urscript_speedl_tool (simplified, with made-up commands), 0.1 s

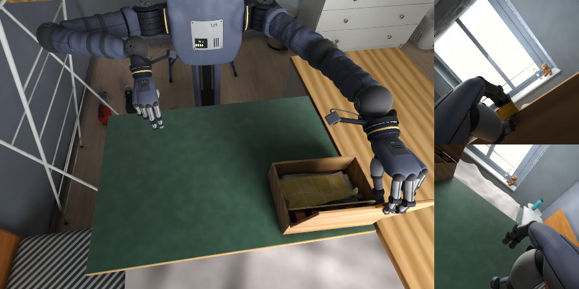R -192 617 541, 9 98 -16, 18 -17 -97, 60, tips 15 10 125, 24 84 126, 6 84 125, -10 40 66, -21 39 60. L 353 493 198, 6 82 -57, -8 57 81, 13, tips 16 -35 123, 23 -63 125, 7 -62 124, -10 -40 60, -21 -40 54. Base. Camera 799, 0 82 58, 100 0 0

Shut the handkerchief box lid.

right: speedl(in_tool([0.000, 0.000, 0.000, 0.00, 0.00, 0.00]), a=5)
right: rq_move(96)
right: set_thumb([0.000, 0.000, 0.000])
right: set_index([0.000, 0.000, 0.000])
right: set_middle([0.000, 0.000, 0.000])
right: set_ring([0.000, 0.000, 0.000])
right: set_little([0.000, 0.000, 0.000])
left: speedl(in_tool([0.000, 0.000, 0.000, 0.00, 0.00, 0.00]), a=5)
left: rq_move(214)
left: set_thumb([0.000, 0.000, 0.000])
left: set_index([0.000, 0.000, 0.000])
left: set_middle([0.000, 0.000, 0.000])
left: set_ring([0.000, 0.000, 0.000])
left: set_little([-0.006, -0.012, 0.007])
set_base([0.000, 0.000, 0.00])
